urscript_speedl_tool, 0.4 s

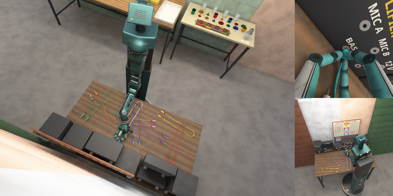R -110 1337 289, -43 27 -86, -84 -48 27, 7, tips 0 -12 151, 9 5 150, -12 7 151. Base. Camera 1374, 10 88 47, 99 -11 0

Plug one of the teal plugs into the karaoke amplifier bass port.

speedl(in_tool([0.006, -0.001, 0.019, 0.00, 0.00, 0.00]), a=5)
rq_move(234)
set_thumb([0.000, 0.000, 0.000])
set_index([0.000, 0.000, 0.000])
set_middle([0.000, 0.000, 0.000])
set_base([0.000, 0.000, 0.000])
